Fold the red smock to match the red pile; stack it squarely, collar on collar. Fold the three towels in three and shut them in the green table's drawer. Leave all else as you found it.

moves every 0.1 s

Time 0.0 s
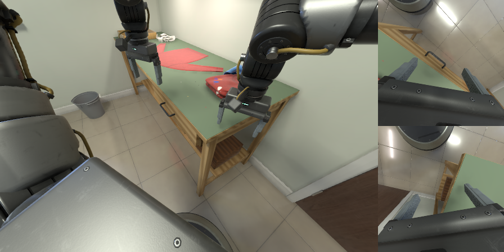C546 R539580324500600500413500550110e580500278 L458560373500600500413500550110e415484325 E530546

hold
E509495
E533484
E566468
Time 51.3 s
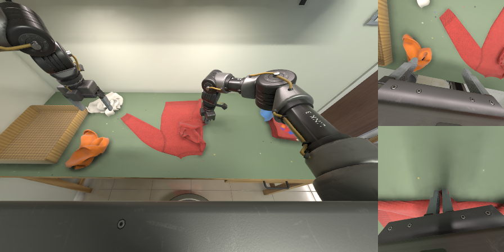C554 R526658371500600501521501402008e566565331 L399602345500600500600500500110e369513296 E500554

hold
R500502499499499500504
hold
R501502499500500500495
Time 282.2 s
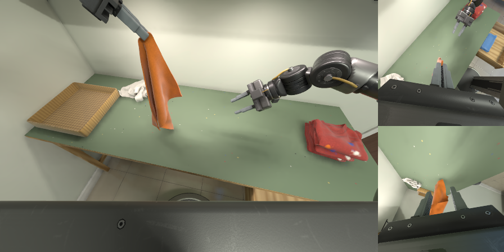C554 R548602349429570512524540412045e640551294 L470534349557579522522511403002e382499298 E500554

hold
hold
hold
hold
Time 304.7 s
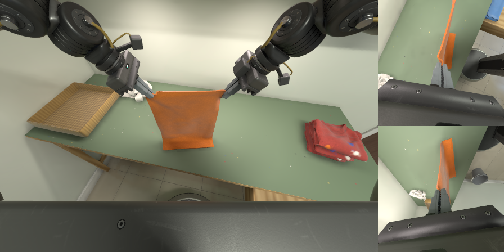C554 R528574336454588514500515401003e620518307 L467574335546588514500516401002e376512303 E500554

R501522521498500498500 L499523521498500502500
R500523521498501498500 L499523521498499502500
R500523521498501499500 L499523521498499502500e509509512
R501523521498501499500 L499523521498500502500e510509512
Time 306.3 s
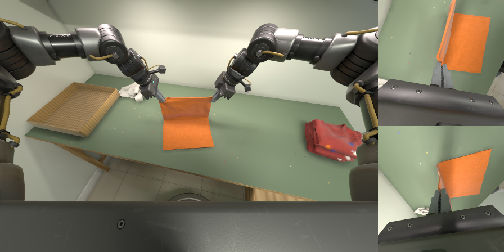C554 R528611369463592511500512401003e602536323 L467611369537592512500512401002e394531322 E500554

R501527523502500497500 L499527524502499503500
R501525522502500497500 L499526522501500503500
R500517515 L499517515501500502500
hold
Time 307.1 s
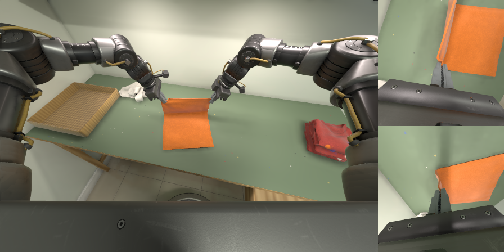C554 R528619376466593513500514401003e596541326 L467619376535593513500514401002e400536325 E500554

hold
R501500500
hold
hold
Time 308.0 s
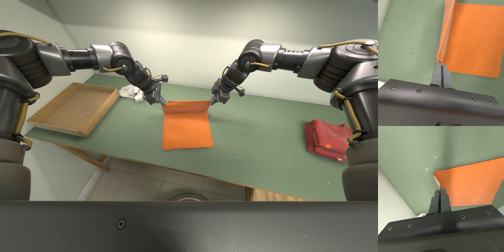C554 R528623375467593518500519402003e598543326 L467623373537591518500520402002e397538324 E500554

R499519489510500497500 L499519482509501495500
R500522487510500497500 L500522481510501496500
R501524487512499497500 L500523480511500497500
R502525486512499497500 L501524480512500497500
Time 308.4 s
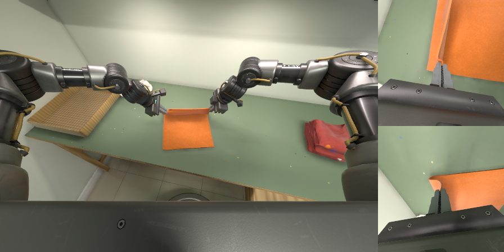C554 R528632370471590531502533406003e601549324 L467631366542586530501532405002e388546320 E500554

R502525486513498497500e508515497 L501524481511500497500
R501524485511499497500e506516498 L501525482510500497500
R501525486509499497500e503519498 L500525483509499498500
R502525487508500497500e501521498 L501524485508499498500
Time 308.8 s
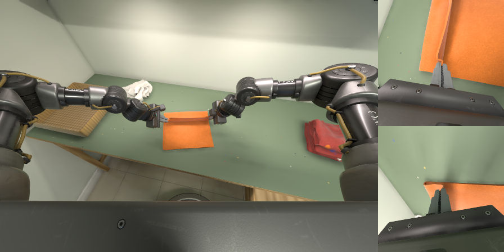C554 R529641365474586543504546411003e604556324 L468641359544580540502544410002e382557317 E500554

R502523489508500497500e501521498 L501522487507499498500
R501515492e501513499 L500515492505500499500
L500507496
hold
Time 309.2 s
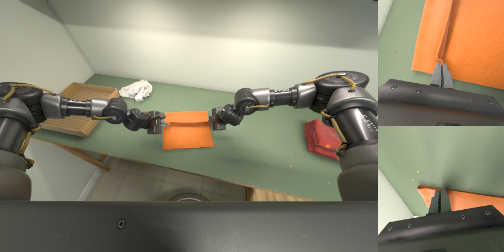C554 R529646362476584548505551414003e604561323 L468646357546577544503549413002e380564315 E500554

hold
hold
hold
L499499500
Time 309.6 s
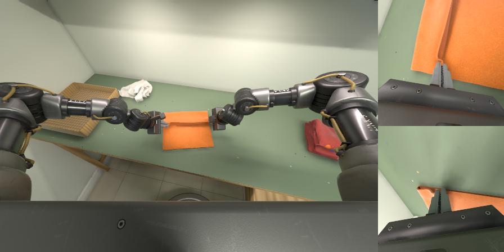C554 R529646362476584548505550414003e604561323 L468646357546577544503548413002e380564315 E500554

R500499500500500500509 L499499500500499500514
R500499499499501499500 L500499499498499501509
R501498497497501499521 L500498497496499502519
R500496495495501499500 L501496495495499502500e508487507
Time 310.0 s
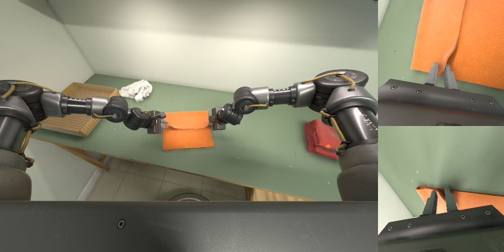C554 R530646361477586546505548413024e603560323 L468646356544579542503545411022e381562315 E500554

R500495493494500499512 L501495493495499502516
R499492489493501498500 L501492489493498504500
R499491484491501498508 L501491484491497506508
R498489477488501497500 L501489478488497509500
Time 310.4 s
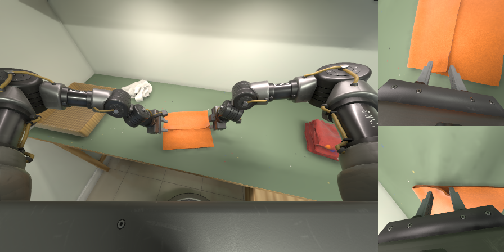C554 R529643357479591537505539408040e601556325 L468643351538585535504537407040e385556319 E500554

R498489472486501496506 L502489473486496511506
R497490469487501495500 L502490470487496511500
R497492468489501495500 L502493469488496510500
R497497468490501496500e485490506 L502498470490497510500
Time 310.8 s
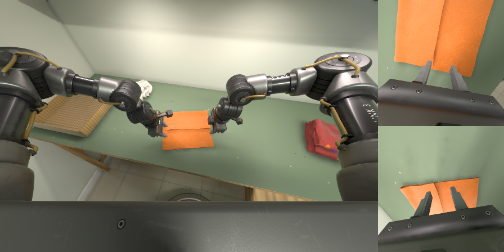C554 R528639345485596522505523403046e596551327 L469639340525594522505521402046e395547324 E500554

R497501469490501496500 L502501471490497510500
R497506471491501496500 L503506473491498509500
R497510472491501496500 L503510473491499508500
R496514472491500496500 L503514474491499508500
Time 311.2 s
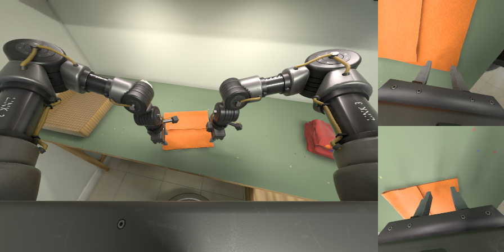C554 R527642334490599511505511401046e590550329 L470642329513599511505510401046e406544328 E500554

R496515475492500496500 L502515476492499507500e526504507
R498515484495500497500 L502515484494500505500
R500514493 L501514493
R500513498499500500500 L500513499
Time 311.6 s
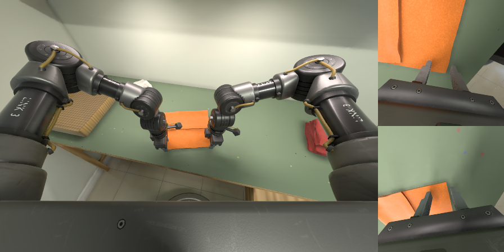C554 R526647328493600504505505400046e586554330 L470647324507600504505504400046e413546330 E500554

R499513499 L500513500
L500509499
R500504500
L500502499500500500500
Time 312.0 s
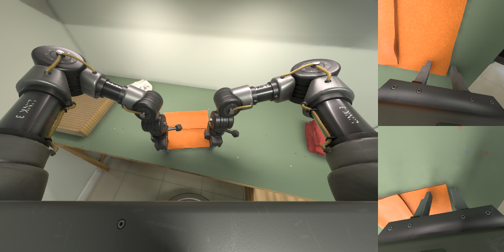C554 R526650328493600505505505400046e586556330 L470650324507600505505504400046e414549331 E500554

hold
hold
R500494504 L500494505
R499487510500500500500 L500488511500500500500
R498486519e498484501 L500486521
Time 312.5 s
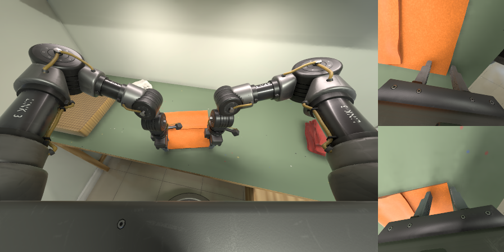C554 R526648330493600505505505400046e586555330 L470648326507600505505505400046e414547330 E500554

R497490524 L500490526
R497493527 L500493530
R497495528 L501495531
R497498527 L501498529
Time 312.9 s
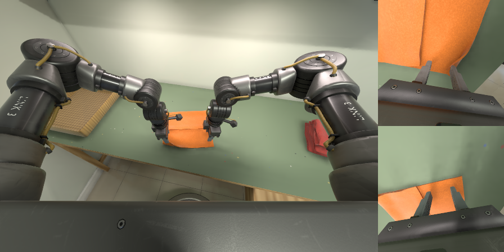C554 R525645339493600504505505400046e585551330 L470645337507600505505504400046e413545330 E500554

R497501525 L501501527
R497503523 L500503525
R497504521 L500504524
R498506514 L500506516
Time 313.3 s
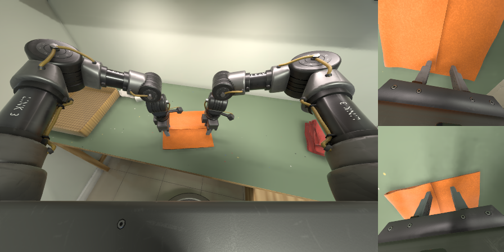C554 R524646349493600504505505400046e582552331 L471646347507600505505504400046e415546330 E500554

R500509506 L501509507
R501511501 L501510501
R500510500501500500506 L500510500500500500504
R500506501 L500507500
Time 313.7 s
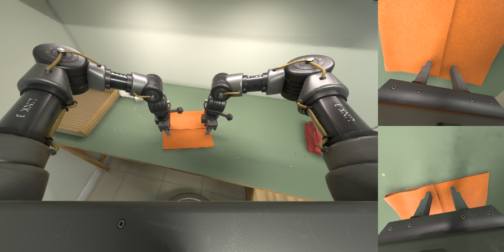C554 R524649350493600505505505400046e581555331 L471649349507600505505504400048e416548331 E500554

R500503502500500500511 L500504501500500500506
R500504504 L500503503
R500503504499500500506 L499503503500500500504
R500503505 L499503504
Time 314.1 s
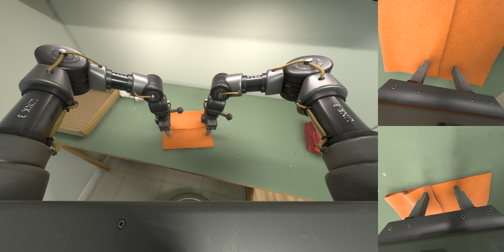C554 R524649352493600505505505400062e580555331 L471649350507600505505505400057e416549331 E500554

R500503504500500500506 L499503504500500500504
R500503505
R500503505500500500506 L500503504500500500504
R500503506 L500503505
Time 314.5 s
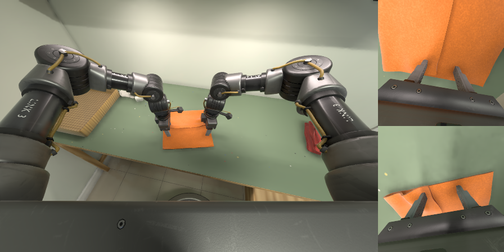C554 R524649353493600504505505400074e580555331 L471649351507600505505504400065e416549331 E500554

R500503505 L500503504
L500503504
hold
R500498502 L500498503
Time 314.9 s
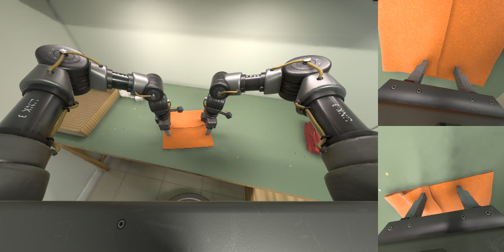C554 R524649354493600504505504400074e580555332 L471649351507600504505504400064e416549332 E500554

R500493501 L500493501
R500488500 L500488500
R500487498 L500487498
R500490497 L500490498
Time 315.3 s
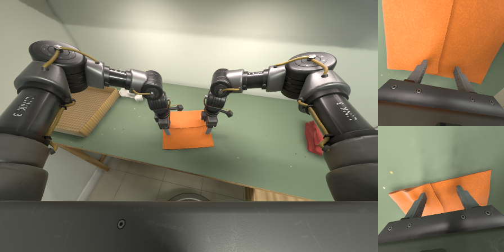C554 R524646353493600504505505400074e581552330 L471646350507600505505504400065e415546330 E500554

hold
hold
hold
hold
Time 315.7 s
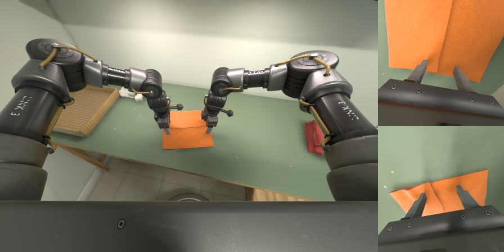C554 R524645353493600504505505400074e581552331 L471645350507600505505505400065e415545330 E500554

hold
hold
R499500500
R499500500
